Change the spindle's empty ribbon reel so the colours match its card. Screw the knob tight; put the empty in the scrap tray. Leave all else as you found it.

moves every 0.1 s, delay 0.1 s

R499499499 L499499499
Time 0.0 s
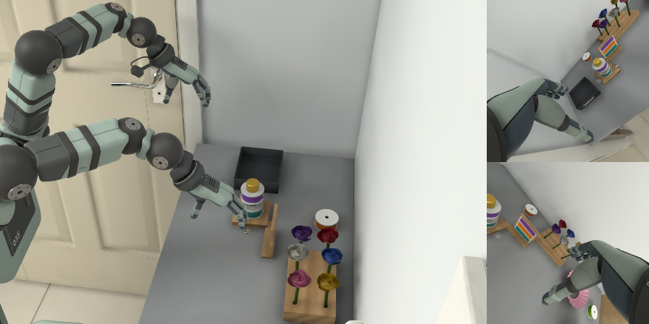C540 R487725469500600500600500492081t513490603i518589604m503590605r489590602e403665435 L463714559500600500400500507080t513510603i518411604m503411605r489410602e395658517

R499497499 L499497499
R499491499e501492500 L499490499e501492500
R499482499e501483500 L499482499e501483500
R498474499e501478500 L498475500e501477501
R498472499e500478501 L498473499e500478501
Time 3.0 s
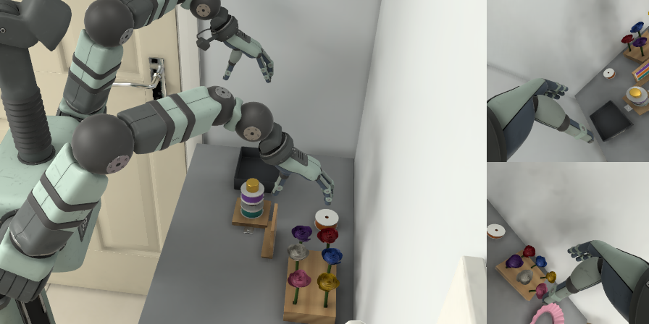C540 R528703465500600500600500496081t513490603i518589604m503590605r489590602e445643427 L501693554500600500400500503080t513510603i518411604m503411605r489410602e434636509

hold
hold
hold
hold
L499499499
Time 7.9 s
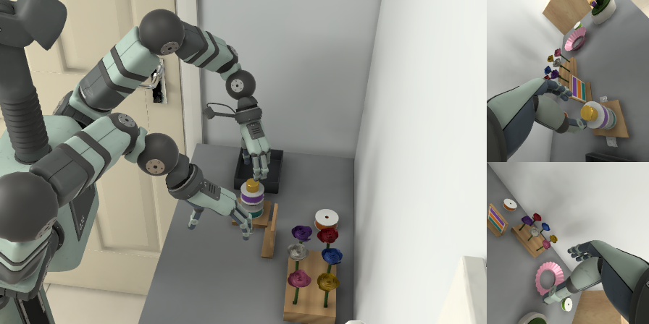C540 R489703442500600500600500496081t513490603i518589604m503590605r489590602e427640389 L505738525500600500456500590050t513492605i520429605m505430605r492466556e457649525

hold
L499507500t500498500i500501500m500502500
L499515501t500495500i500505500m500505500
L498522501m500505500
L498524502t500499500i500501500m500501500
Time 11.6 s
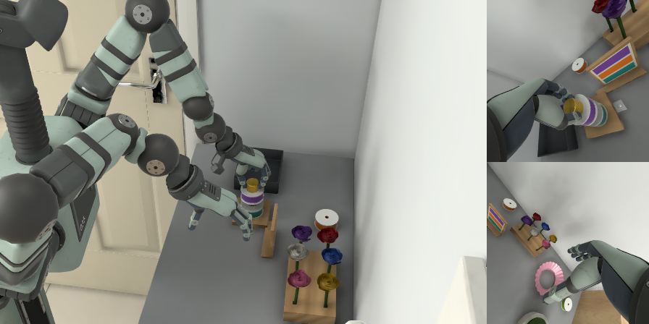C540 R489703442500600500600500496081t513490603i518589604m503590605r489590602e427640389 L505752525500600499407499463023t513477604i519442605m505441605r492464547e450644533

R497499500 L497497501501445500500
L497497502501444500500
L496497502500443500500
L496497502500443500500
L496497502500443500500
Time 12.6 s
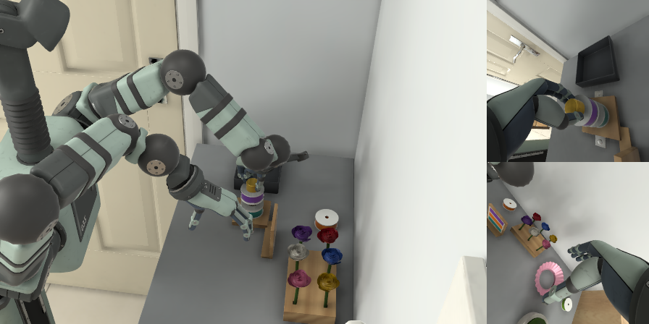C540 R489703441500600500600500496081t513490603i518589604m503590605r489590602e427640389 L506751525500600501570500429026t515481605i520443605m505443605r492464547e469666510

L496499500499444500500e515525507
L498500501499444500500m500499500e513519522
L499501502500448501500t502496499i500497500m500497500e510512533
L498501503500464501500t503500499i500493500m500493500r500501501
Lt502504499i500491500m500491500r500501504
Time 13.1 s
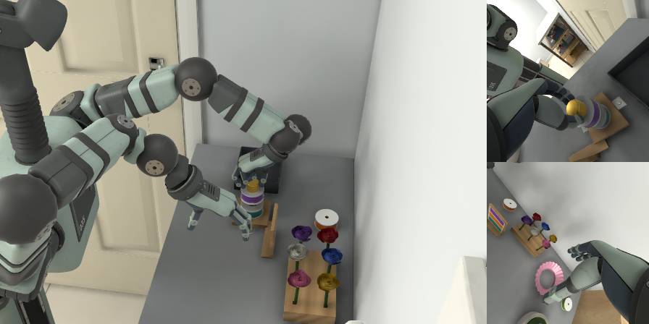C540 R489703441500600500600500496081t513490603i518589604m503590605r489590602e427640389 L505750525500600501600500505031t513484605i519441605m505440605r492464547e474673519

L497499499499507500500t501505499m500494500r500502505
L498499498499524500500t499504499i501498500m500498500r500502506
L499499497500540500500t499501500r500501504
L499499499500550500500r500500503
L499498500500555500500t499499501r500500502
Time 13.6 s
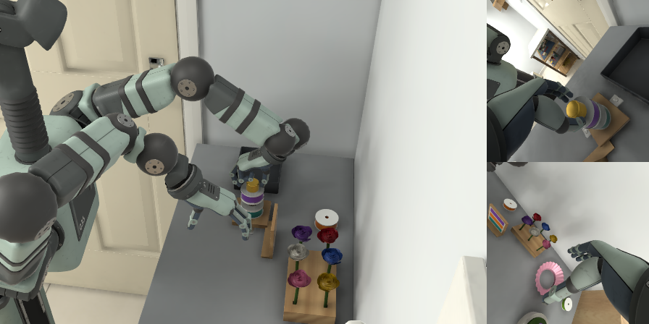C540 R489703441500600500600500496081t513490603i518589604m503590605r489590602e427640389 L505750525500600500593500462042t514488604i520434605m505434605r492466554e471669512

L499498500500556500500
L499499500500556500500
L499499500500556500500
L499499500499556500500
L499499500499556500500e480475509
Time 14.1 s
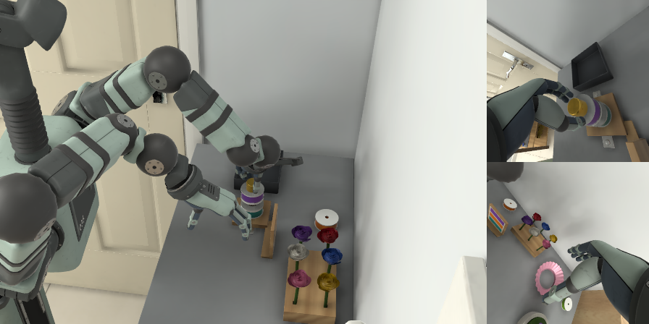C540 R489703441500600500600500496081t513490603i518589604m503590605r489590602e427640389 L505750525499600500517500401041t513488605i520434605m505434605r492466555e459655503

L500499500500555499500
L500499501500556499500
L500499501500556499500
L499499500500555500500
L500499500500554500500e491487547
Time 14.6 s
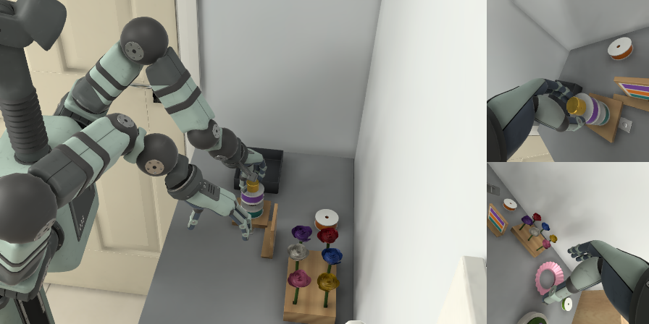C540 R489703441500600500600500496081t513490603i518589604m503590605r489590602e427640389 L505750525500600500433500425041t513487605i520434605m505434605r492466555e451646510

L500499501500552500500
L500499502500550499500
L500499502500547499500
L499499502500547500500
L499500501500549501500
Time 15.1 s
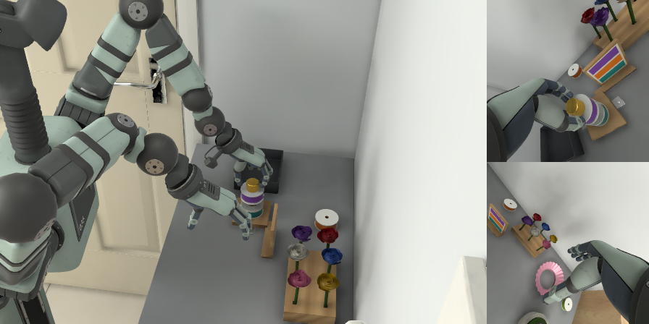C540 R489703442500600500600500496081t513490603i518589604m503590605r489590602e427640389 L505750525500600500401500514041t513487605i520434605m505434605r492466555e444644546

L500500500500551500500
L500500499500554500500
L500500499500556499500
L499500500500556499500
L499499499500556500500
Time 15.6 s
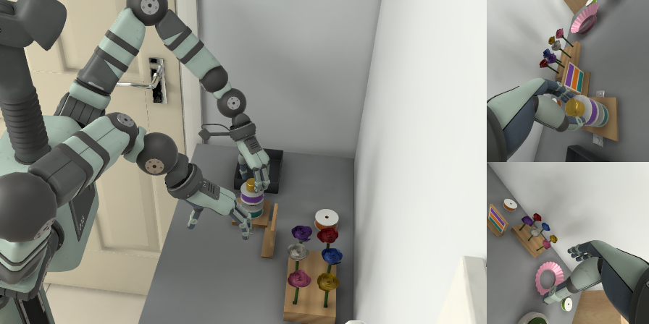C540 R489703442500600500600500496081t513490603i518589604m503590605r489590602e427640389 L505750526500600500455500589041t513487605i520434605m505434605r492466555e447654561

L499499498500556500500
L498499498500556500500
L498500499500556500500
L498500499500556500500
L497500499500556500500
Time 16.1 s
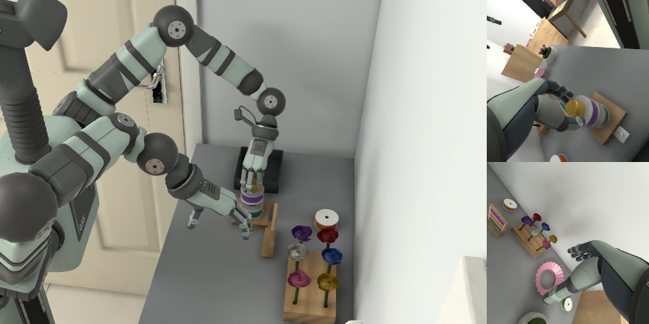C540 R489703442500600500600500496081t513490603i518589604m503590605r489590602e427640389 L505750526501600500552500586041t513487605i520434605m505434605r492466555e463663550

L497499498500556500500
L498499498500556500500
L498500499500553500500t500497500i500503500m500503500
L498500499500544500500t500495500i500505500m500505500
L498499500500535500500i500505500
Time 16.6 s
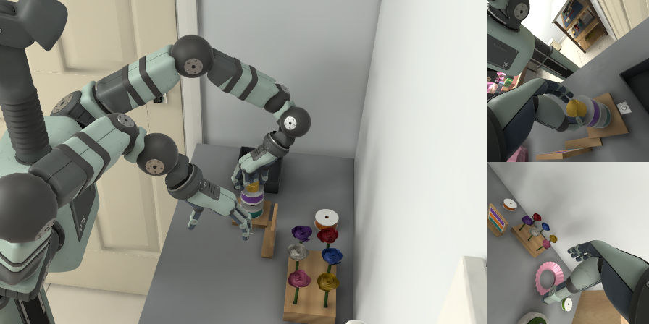C540 R489703442500600500600500496081t513490603i518589604m503590605r489590602e427640389 L505750525500600499600500509036t513486605i520436605m505436605r492466555e471668529

L498499500500524500500t499495500i500505500m500505500
L498500500500515500500t499501500i500505500m500505500
Lt499498499i500501500m500501500
Lt501485497i499505499m500505498r500500499
Lt503470490i498511496m500511495r500500497
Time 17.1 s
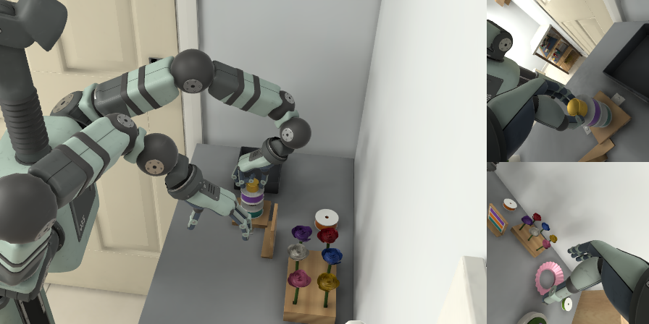C540 R489703442500600500600500496081t513490603i518589604m503590605r489590602e427640389 L505750525499600500599501484030t513484605i520441605m505441605r492466555e472669521

Lt505460482i498518493m500517492
L498499501501492500500t505461481i498518493
L497498502501471500500t505460481i498521493m499515494r500500498
L497498503500451500500t505463482i497520493m499514494r500500498
L497498503500443500500t506467486i497516495m499512496r500500498
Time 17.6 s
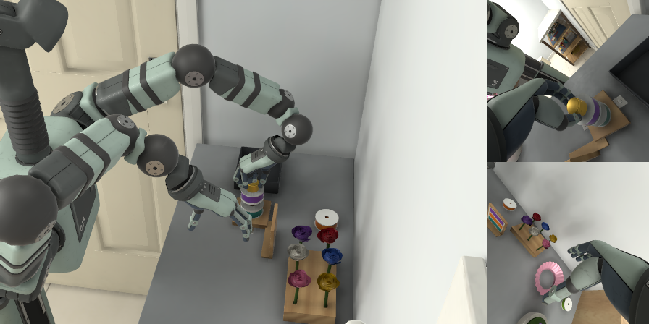C540 R489703441500600500600500496081t513490603i518589604m503590605r489590602e427640389 L505750525500600500598500520022t509479604i522444605m504446603r492466551e471668532

L496498503500442500500t508473491i497512497m500508498r500500498
L496498502500441501500t510481495i498507498m500505499r500500498
L496498502500441501500t511487497i498505499m501503499r500499498e475485542
L496498502501442501500t511490498i498503499m501501499r500499498e471482537
L495498502501442501500t508492499i499503500m501500500e469482530
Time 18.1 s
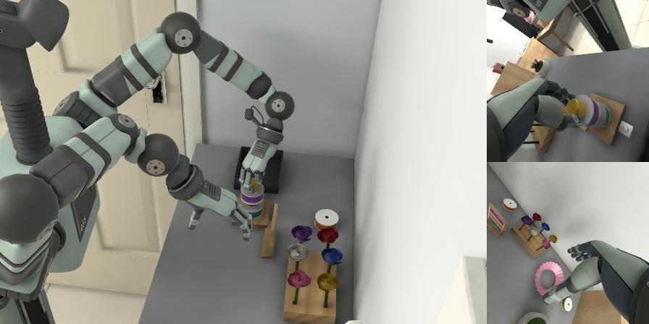C540 R489703442500600500600500496081t513490603i518589604m503590605r489590602e427640389 L506750525501600500535500594025t509481604i520442605m505444604r492465548e460661554

L494498501500442501500t506494499i499503499r500499499
L495499500500441500500t506492499i499506499m500504499r500499500
L497499500500441500500t504485497i499509498m500509497
L499499500500442500500t503477492i499512496m500515494
L500499501501442500500t502475491i498514496m500518493
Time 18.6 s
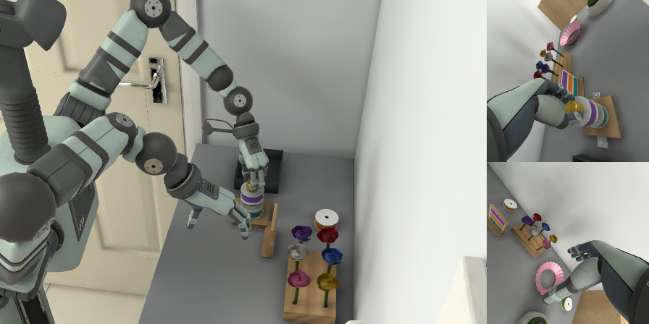C540 R489703442500600500600500496081t513490603i518589604m503590605r489590602e427640389 L504750525500600500438500578023t516477604i520444605m505440605r492464548e445652561

L500499501501443500500t500479492i498512496m499517493
L499499502500444500500t499481494i498511497m499516494r500499499e502482466
L499499502500446499500t498484495i499510497m499512496e508488465
L499498502501449499500t498487496i499509497m501511496
L498498502501451499500t497491497i499506498m501509497
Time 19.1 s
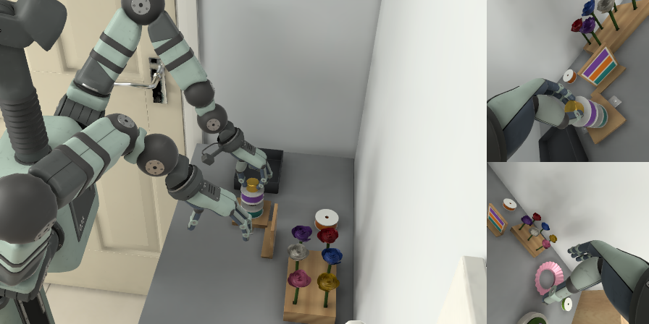C540 R489703441500600500600500496081t513490603i518589604m503590605r489590602e427640389 L505750524500600500400499494022t516477604i520444605m505440605r492463547e446644543

L498498502500449500500t496493498i499504499m500508498
L498498502500445500500m499510497
L498499503501443500500t497488497i498507498m499513495e515514451
L498499503501441500500t499483495i498510497m500515494
L497499503500441500500t499482494m500515494
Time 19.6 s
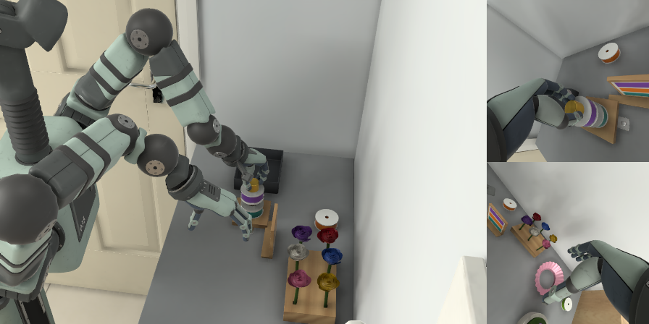C540 R489703441500600500600500496081t513490603i518589604m503590605r489590602e427640389 L506750525499600500447500415023t515478604i520444605m505440605r492463547e454647515

L496499503501442500500t498481494i499510497m499515494
L495499503501442500500m499515494
L495499502501442500500
L495499502500441500500t497482494i498508497
L495499502500441500500t497483495i498507498m499513495
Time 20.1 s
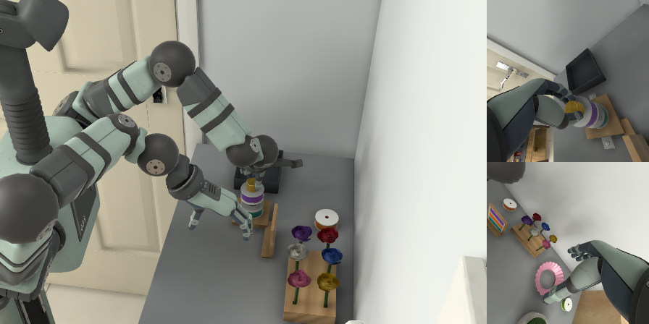C540 R489703442500600500600500496081t513490603i518589604m503590605r489590602e427640389 L507750526500600500535500406023t515478604i520445605m505441605r492463547e463658509

L494500501500441500500t497484495i499506498
L495500500500442500500t497485496i499505499m500510496e519531504
L495500500500442500500t498493499i500502500m500505499e516523512
L496499500500442501500t501500500i500499500m501500500e514521523
L496500500500456501500t501500500m500499500e510515522
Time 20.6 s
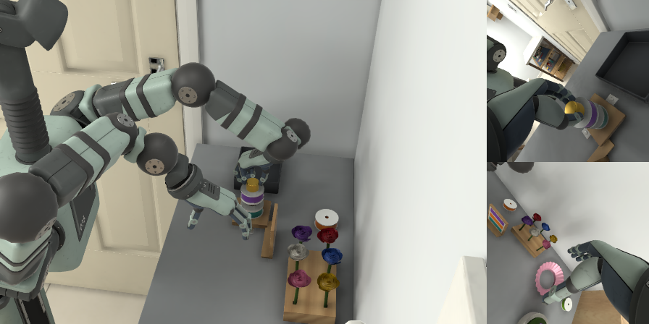C540 R489703442500600500600500496081t513490603i518589604m503590605r489590602e427640389 L506750526501600500598499481024t514480605i520445605m505442605r492463547e473672512

L497500500500475501500t501500500i500499500
L498500499500498500500i500499500m500499500
L498500499500516500500t500501500i500498500m500498500
L499500499500534500500t500506499i500494500m500494499r500501501
L499499499500547499500t498508499i500492500m500494500r500501504
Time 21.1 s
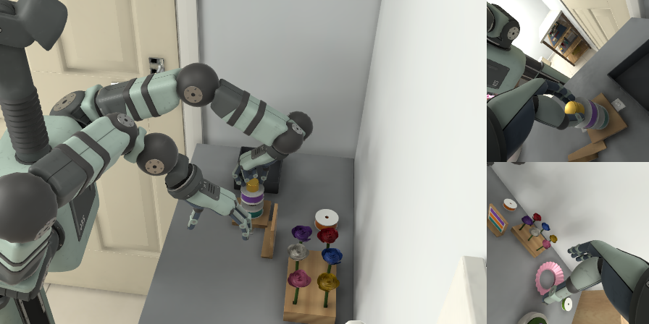C540 R489703442500600500600500496081t513490603i518589604m503590605r489590602e427640389 L506750526499600500600501496028t515482605i520443605m506439605r492463547e474675517

L499498499500554499500t497507499i500493500
L499498499500556500500t498502500i500495500r500501504
L499499499500556500500r500501504
L500499499500556500500i500499501r500501504
L500499499500556499500r500501503
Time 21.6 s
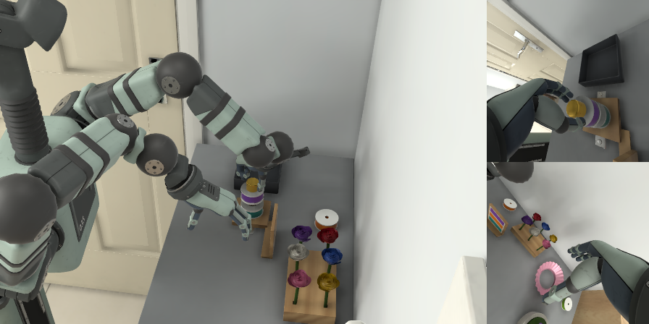C540 R489703441500600500600500496081t513490603i518589604m503590605r489590602e427640389 L506750526499600500544500410041t513488604i520434605m506434605r492466553e464660507

L500499499500556499500r500501502
L499499499500555500500
L499499499500555500500
L499499500499555500500
L498499500499555500500
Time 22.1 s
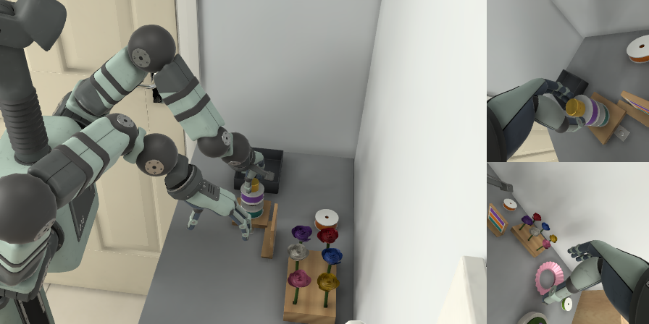C540 R489703441500600500600500496081t513490603i518589604m503590605r489590602e427640389 L506750525499600500448500415041t513488604i520434606m506434605r492467555e452647511

L498499501500554499500
L499499501500553499500
L499499502500550499500
L499499502500548500500
L498500502500547500500
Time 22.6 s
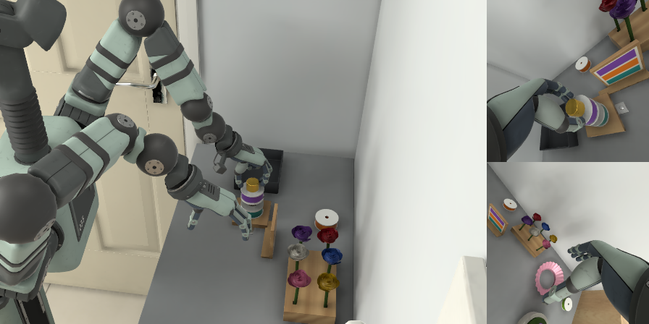C540 R489703442500600500600500496081t513490603i518589604m503590605r489590602e427640389 L505750525500600500400500490041t513488604i520434606m506434605r492467555e446642537

L499500502500548500500
L499500501500551500500
L499500500500553500500
L499500500500555500500
L499500500500556499500
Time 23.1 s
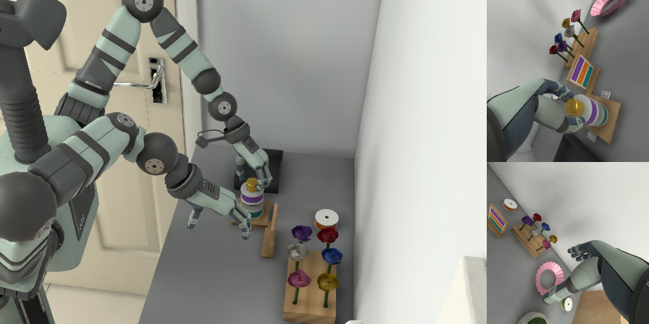C540 R489703442500600500600500496081t513490603i518589604m503590605r489590602e427640389 L505750525499600499425500566041t513488604i520434606m506434605r492467555e443649559

L499499500500557499500
L499499500500556500500
L499500500500556500500
L499500499500556500500
L499500499500556500500
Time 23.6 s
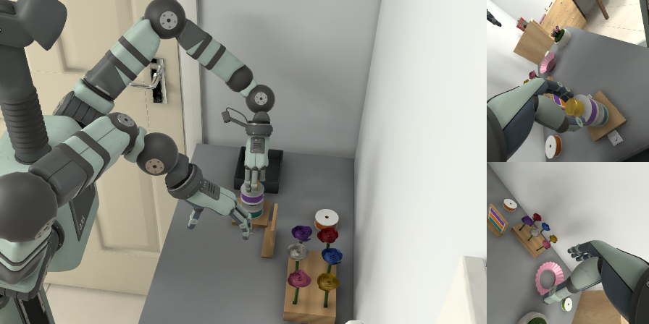C540 R489703442500600500600500496081t513490603i518589604m503590605r489590602e427640389 L505750526501600500525500597041t513488604i520434606m506434605r492467555e458660555

L499499499500556500500
L499499499500555500500
L498499499500555500500
L498500499500554500500t500498500i500502499m500501500
L499500499500548500500t500495500i500506500m500505500
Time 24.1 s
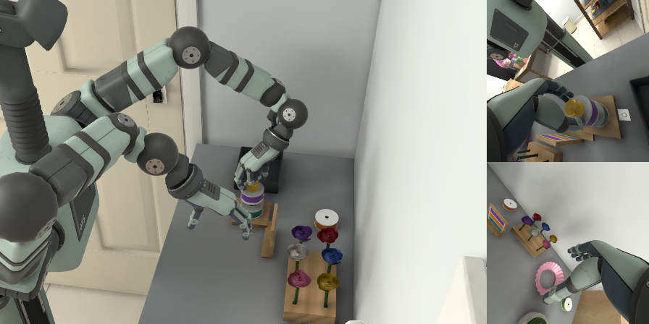C540 R489703442500600500600500496081t513490603i518589604m503590605r489590602e427640389 L505750526500600499595500530041t513488604i520435605m506434605r492467555e470668536

L500500499500539500500
L499500500500528500500t500496500i500505500m500505500
L499499500500518500500t500496500i500505500m500505500
L499499501500509500500m500505500
Lt500497500i500501500m500501500
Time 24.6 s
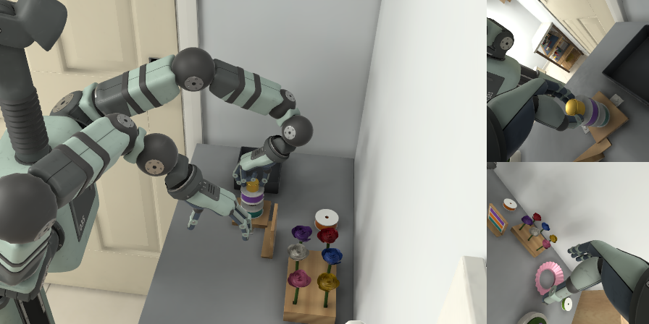C540 R489703442500600500600500496081t513490603i518589604m503590605r489590602e427640389 L506750526499600500599501485029t513482604i520441606m506440605r492467555e472669523

Lt499500500i500502500
Lt501486497i499509498m499507498r500500499
L499500500t503471490i498517495m499515494r500500498
Lt505461481i497522491m499521490
L499500500500490499500t503468487i497518494m500517493r500500497
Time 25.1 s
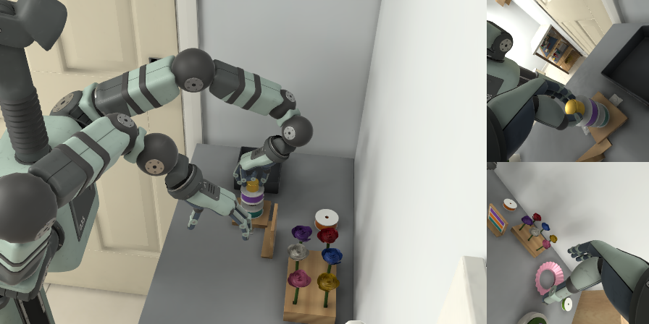C540 R489703442500600500600500496081t513490603i518589604m503590605r489590602e427640389 L506750526499600500599501484024t513479604i521443605m505441605r492466554e472670522

L498499500501469499500t502475491i497515495m500514495
L498499500500451500500t502480494i497512497m500512497r500500498
L498499500500443501500t502482495i498511497m499510497r500500498
L498499500500443500500t501486497i498508498m499508498r500500498
L499499500500443500500t501489497i499507498r500500498
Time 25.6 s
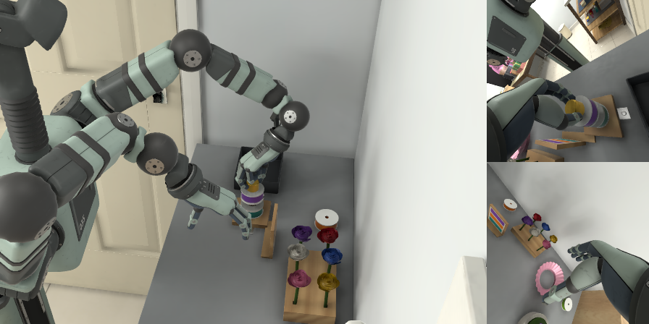C540 R489703442500600500600500496081t513490603i518589604m503590605r489590602e427640389 L505750526500600500586500551024t512479604i521443606m505441605r492466551e470668539

L499499500500444500500t502492498i499506498m500506498r500500498e474485539
L499499500500444500500t502494499i499505499m500505499r500499498
L499499500501444500500t501493499m500506498
L499499500501444500500t501487497i498508498m500509497
L499499500501443500500t502482495i498511497m500511496r500499500
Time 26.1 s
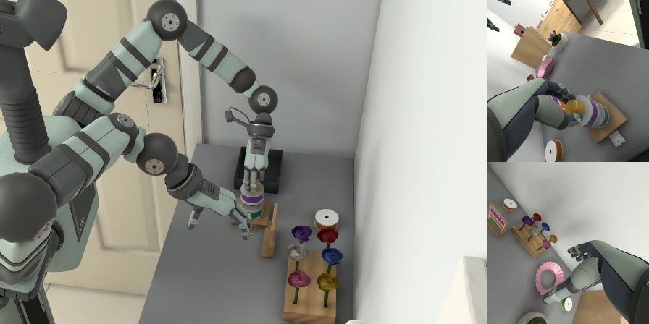C540 R489703442500600500600500496081t513490603i518589604m503590605r489590602e427640389 L505750526500600500502500600025t513480604i521443606m505441606r492466548e456659557

L498499501501443499500r500499499
L498499501501444499500t501483495i498510497
L499498501501443500500t501485496r500499499
L499498501500444500500
L498498500501446499500t501486496m500510496e503484467
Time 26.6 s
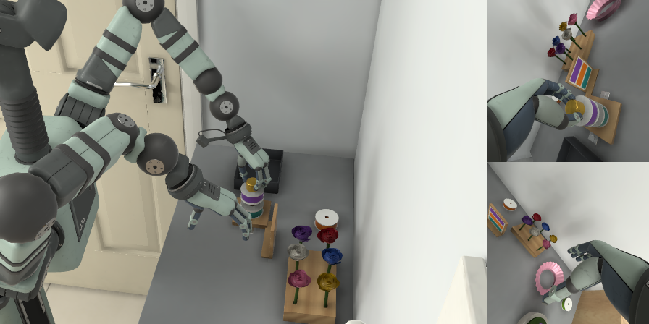C540 R489703442500600500600500496081t513490603i518589604m503590605r489590602e427640389 L505750525499600499411500545024t513479604i520443606m505441605r492464547e443648556

L498498500501448499500m500510497e509488463
L499498500501451500500
L499498500500452500500
L499498500501450500500
L499498500501446500500
